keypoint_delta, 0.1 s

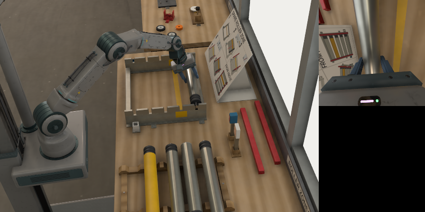R 67 1287 1667, 37 93 2, -93 37 -6, 50. Base. Camera 1367, -4 66 75, 100 7 0

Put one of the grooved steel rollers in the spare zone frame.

R499508500491504499510497500 B500500500
